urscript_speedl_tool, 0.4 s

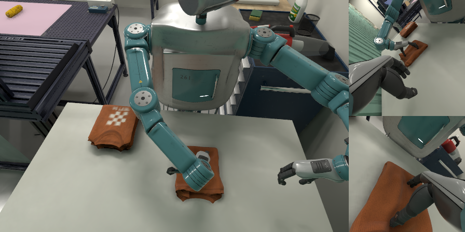R 102 728 333, 0 100 0, 40 0 92, 96, tips 15 -12 123, 21 106 124, 4 107 125. L 378 599 242, 0 100 0, 99 0 -13, 42, tips 15 -18 125, 22 -76 125, 4 -75 125. Base. Camera 751, 1 77 64, 100 -1 0

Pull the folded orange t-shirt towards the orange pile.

speedl(in_tool([0.004, 0.002, 0.002, -0.01, -0.01, 0.17]), a=5) # right
rq_move(1) # right
set_thumb([0.000, 0.000, 0.000]) # right
set_index([0.000, 0.000, 0.000]) # right
set_middle([0.000, 0.000, 0.000]) # right
speedl(in_tool([0.000, 0.000, 0.000, 0.00, 0.00, 0.00]), a=5) # left
rq_move(143) # left
set_thumb([0.000, 0.000, 0.000]) # left
set_index([0.000, 0.000, 0.000]) # left
set_middle([0.000, 0.000, 0.000]) # left
set_base([0.000, 0.000, 0.000])
